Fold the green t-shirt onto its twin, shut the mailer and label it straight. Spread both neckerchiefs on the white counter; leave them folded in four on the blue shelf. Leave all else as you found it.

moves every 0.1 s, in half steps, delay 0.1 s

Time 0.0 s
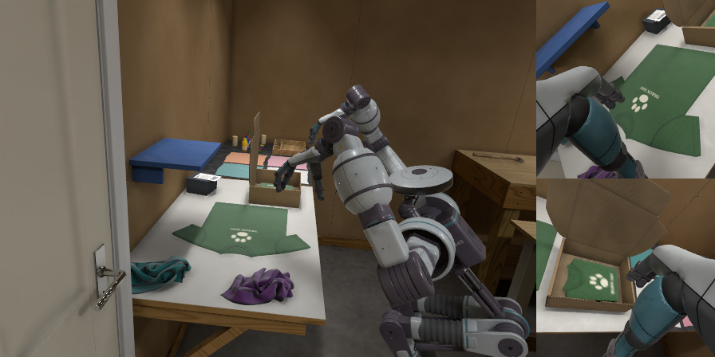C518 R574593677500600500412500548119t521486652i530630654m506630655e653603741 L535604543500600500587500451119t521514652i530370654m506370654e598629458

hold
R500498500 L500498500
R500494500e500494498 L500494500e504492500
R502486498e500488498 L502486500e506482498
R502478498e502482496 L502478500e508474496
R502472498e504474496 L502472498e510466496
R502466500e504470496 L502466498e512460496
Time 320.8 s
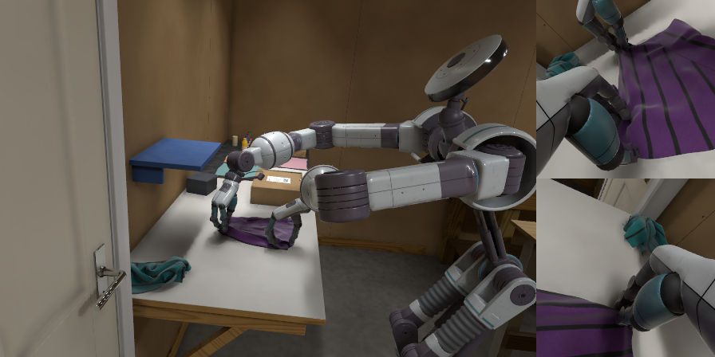C518 R470654568500600499447499415000t521546655i531563655m505558653e567580663 L526658557501600500600499510042t521473653i530410654m506411654e548572449

L500504500
L500504500
L500506500
L502506500
L502506500
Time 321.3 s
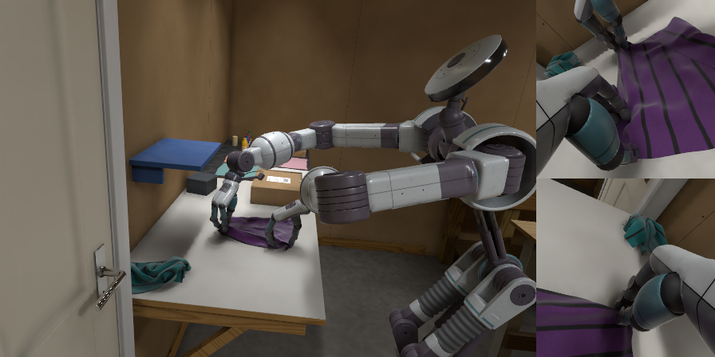C518 R470654568500600499447499415000t521546655i531563655m505558653e567580663 L526660557501600500600499510042t521473653i530410654m506411654e548573449

L500504500
L500506500
hold
hold
hold
Li500501500
Lt500501501
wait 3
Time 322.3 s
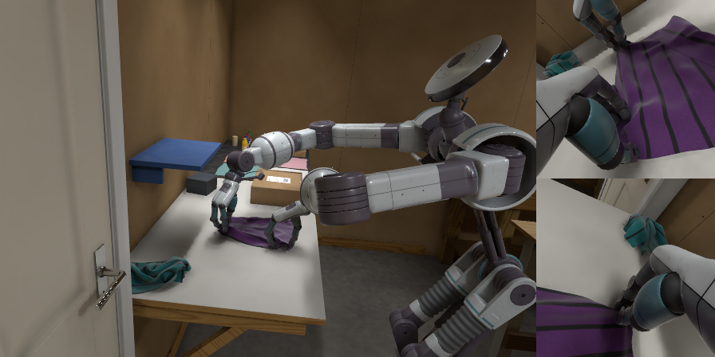C518 R470654568500600499447499415000t521546655i531563655m505558653e567580663 L526660557501600500600499509041t521472653i530411654m506411654e548574449

Lt501505500i500497500m500497500
Lt501509500i500494500m500494500
Lt501514500i500491500m500491500
Lt500517499i500490500m500488500
L500504500t500519499i500488500m500485500
Lt500516499i500485500m500482500
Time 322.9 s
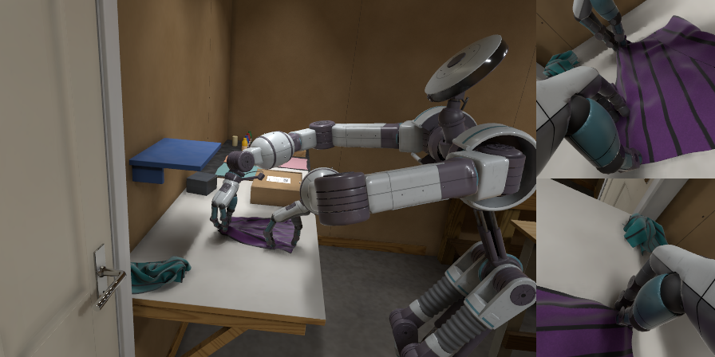C518 R470654568500600499447499415000t521546655i531563655m505558653e567580663 L526660557501600500600499510062t522485653i530402654m506402654e548574449

L500506500t500507500i500487500m500485500
Lt500498501i500493500m500489500
Lt500495500i500501500m501495500
Lt500495500i500504500m501498501
Lm500501501
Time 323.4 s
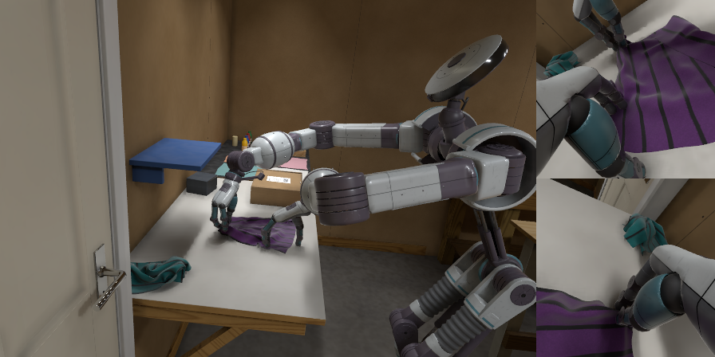C518 R470654568500600499447499415000t521546655i531563655m505558653e567580663 L526661557500600500600500510091t522497653i530387654m506383653e547574449

Lt500497501i500501500m500497501
L498504500t500493501i500504501m500502501
Lt500488500i500507500m500505500
Lt500485499i500509500m500507500
Lm500506500
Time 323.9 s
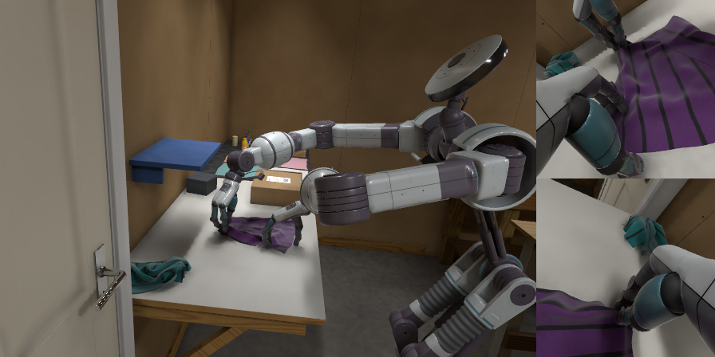C518 R470654568500600499447499415000t521546655i531563655m505558653e567580663 L526660557500600500600500509076t521488653i530396655m506386654e548574449

Li500505500m500506501
Lt500497500m500506500
Lt500500501
Lm500504500
Lt500503501
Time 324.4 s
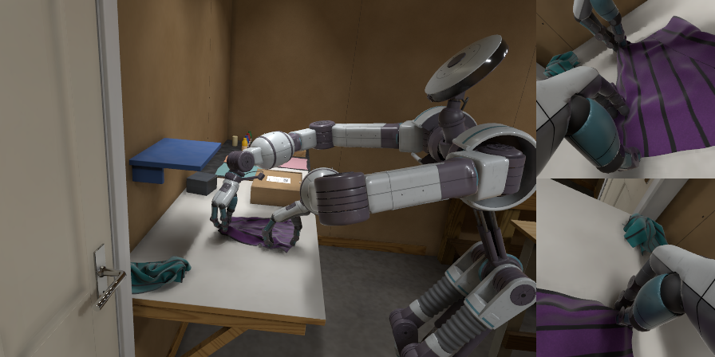C518 R470654568500600499447499415000t521546655i531563655m505558653e567580663 L526660557500600500600500510060t521478653i530401655m506394654e548574449

Lt500503500
hold
Lt500502500m500501500
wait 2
L500488500
L502476500
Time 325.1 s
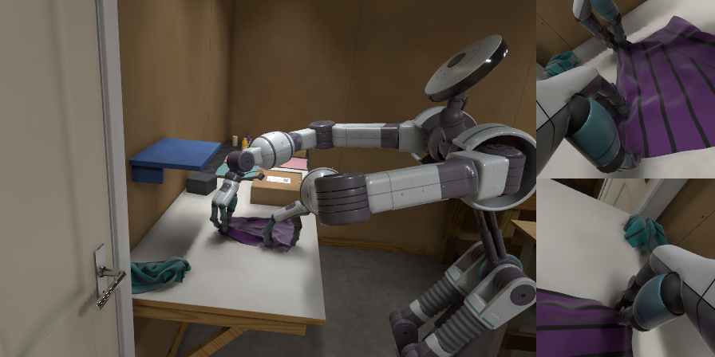C518 R470654568500600499447499415000t521546655i531563655m505558653e567580663 L526660557500600500600499510060t521480653i530402655m506396654e548574449

L500468500t500505500i500498500m500503500
L502470500500502500500t500508500i500494500m500499500
L500476498500510500500t500511500i500491500m500495500e503478490
L500488498500520500500t500509500i500492500m500493500e507478481
L500492498500526500500t500506500i500495500
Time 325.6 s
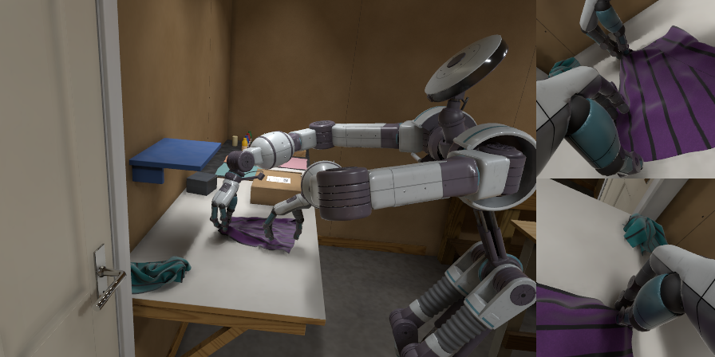C518 R470654568500600499447499415000t521546655i531563655m505558653e567580663 L526653557500600500600500505074t521489653i530394655m506394654e548570447

L502494498500530500500
L504492496500532500500
L504494494500532500500
L502496496500522500500e510486477
hold
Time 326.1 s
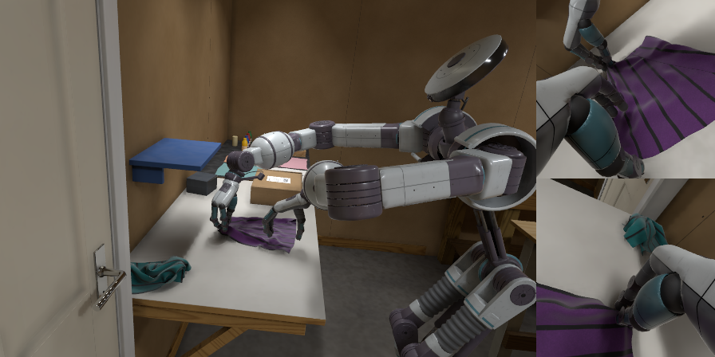C518 R470654568500600499447499415000t521546655i531563655m505558653e567580663 L527652556500600499597500478081t521493653i530391655m506391654e551566440

hold
L500500502
hold
hold
L502498498500514500500t500496500i500503500m500503501
L504496496500530500500t500492500i500506500m500507501
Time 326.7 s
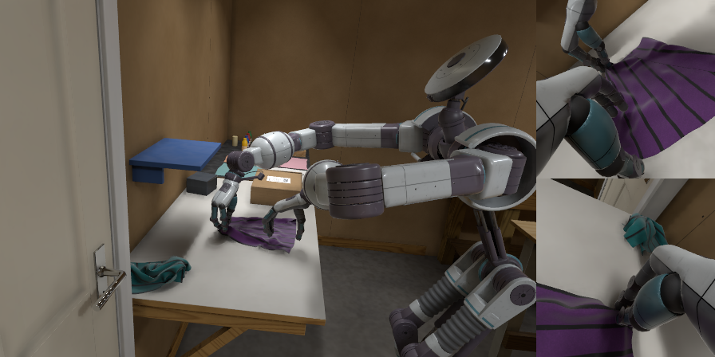C518 R470654568500600499447499415000t521546655i531563655m505558653e567580663 L527652556500600500597500476081t521493653i530391655m506391654e552565439

L505496492500538500500t500489500i500509500m500510500e519482463
L505496492500538500500t500489500i500511500m500511500e519480463
L506498494502538500500t500490500i500511500m500511500e518478471
L504498496502538498500t500491500i500506500m500505500
L502500496500540498500t500498500i500505500m500505500
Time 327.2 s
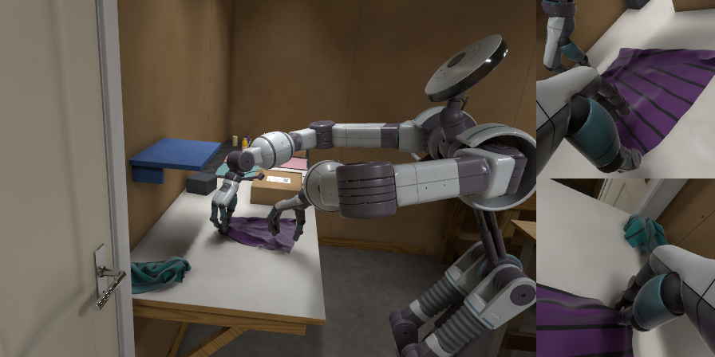C518 R470654568500600499447499415000t521546655i531563655m505558653e567580663 L528651555499600499585500447054t521479653i530405655m506405655e556561431

L502500496500540498500t500498500i500504500m500504500
L502500496500538498500i500502500m500501500
L500500498500538498500t501491499i500506499m500503499
L500500500500538500500t500498500i500501500m500501500e502460500
L500502500502538500500t500497500i500503500m500503500
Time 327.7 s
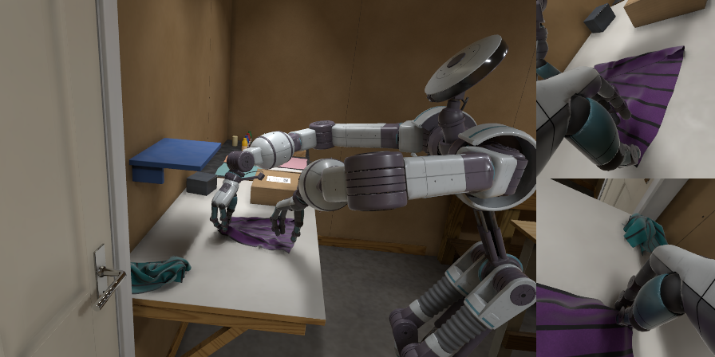C518 R470654568500600499447499415000t521546655i531563655m505558653e567580663 L529651554500600499562499421043t522473653i530411655m506410654e558554428

L500502500500538498500t499502500i500498500m500499500
L500502498500538498500m500499500
L498502498500538498500t500502500e495470516
L498504498500538498500e496498506
L500504500500538498500
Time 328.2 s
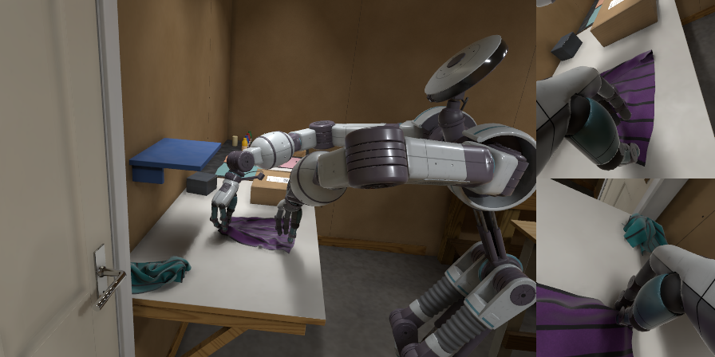C518 R470654568500600499447499415000t521546655i531563655m505558653e567580663 L529651554499600499531500405041t521473653i530411654m506411654e557544431

L500506500500538498500
L500502502500538498500
L502504500500536498500
L500504500500534498500
L500506500500532498500
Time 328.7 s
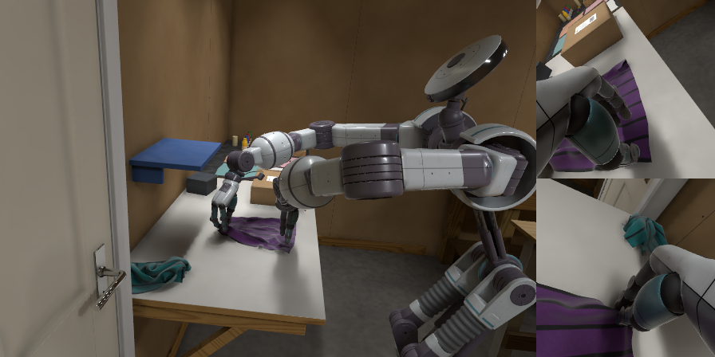C518 R470654568500600499447499415000t521546655i531563655m505558653e567581663 L529652554500600500498500400042t521473653i530411654m506411654e556552431

L500506500500528500500e494530506
L500504500500524500500
L500504500500522500500
L500504500500518500500
L500504500500514498500
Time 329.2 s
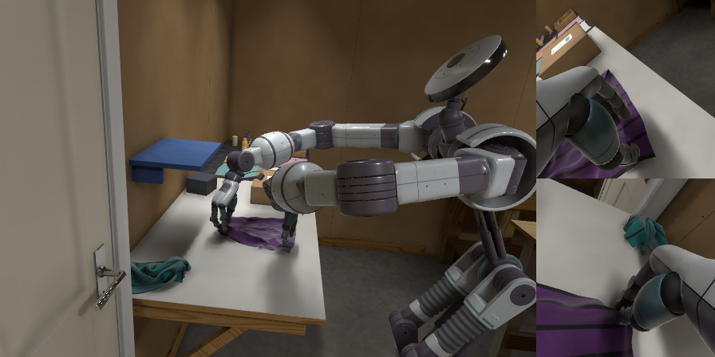C518 R470654568500600499447499415000t521546655i531563655m505558653e567580663 L528653554500600500473500404042t521473653i530411654m506411654e555561432

L498502500500510500500
L500502500500506500500
hold
hold
hold
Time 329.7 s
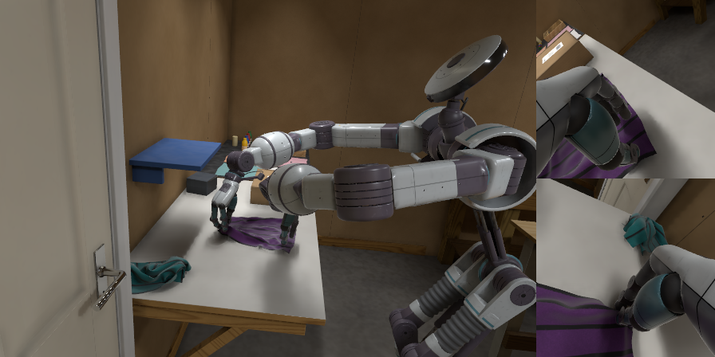C518 R470654568500600499447499415000t521546655i531563655m505558653e567581663 L529653554500600500465500406042t521473653i530411654m506411654e555563433

L500508502
L502520502498500500500
L504528502
L504530504
L504526502
L502516502
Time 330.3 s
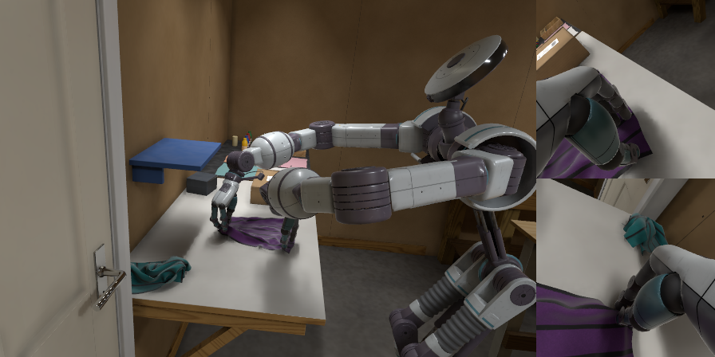C518 R470654568500600499447499415000t521546655i531563655m505558653e567581663 L529658555500600499465499406042t521473653i530411654m506411654e554566434

L500508500
hold
hold
Li500499501
hold
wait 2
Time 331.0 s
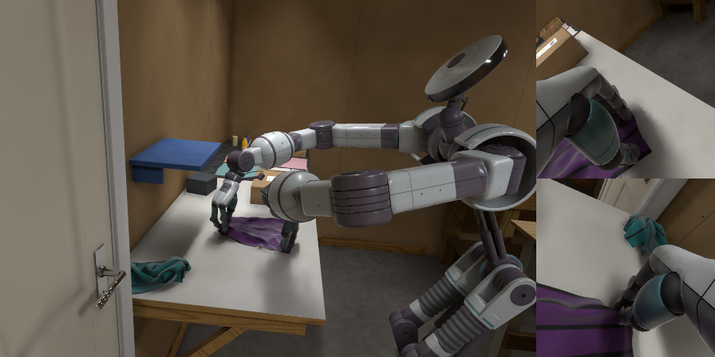C518 R470654568500600499447499415000t521546655i531563655m505558653e567581663 L530660555500600500465500406042t521473653i530412655m506411654e554567434

hold
L500506498t500497500i500503500m500503500
Lt500495500i500505500m500505500
hold
Lt500496500i500505500m500505500
Lt500496500i500505500m500505500
Li500505500m500505500
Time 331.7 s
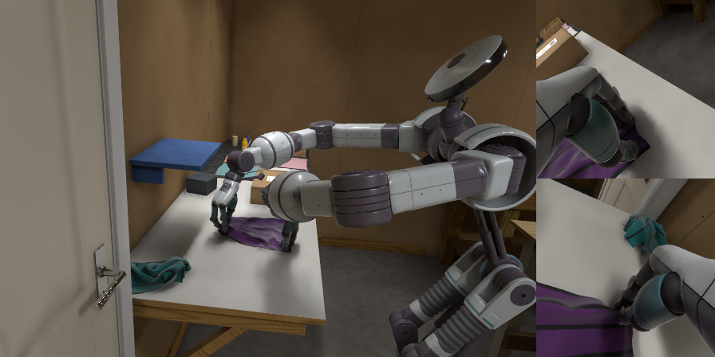C518 R470654568500600499447499415000t521546655i531563655m505558653e567581663 L530660555500600500465500406031t522468653i530417655m506417654e554567434

Lt500496500i500505500m500505500
Lt500496500i500505500m500505500
Lt500496500i500505500m500505500
Lt500496500i500505500m500505500
Lt500496500i500505500m500505500
